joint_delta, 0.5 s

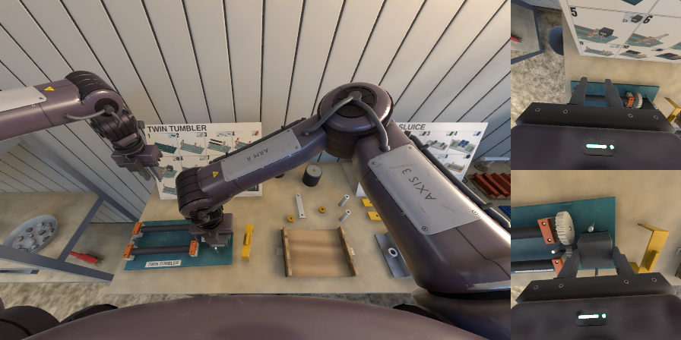R joints 101 -11 -111 99 -64 5 17, 322 123 72, 4 3 -100, 5 -100 -3, 56. L joints 124 58 -127 100 -79 15 -50, 481 342 176, 0 0 -100, 4 -100 0, 30. Torso joints 769. Base. Head 0 50. Camera 134 4 626, 64 0 -77, 0 -100 0

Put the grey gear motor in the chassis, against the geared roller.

R493483495462491534480515 L499499500498501500499500 B500500500 E500500
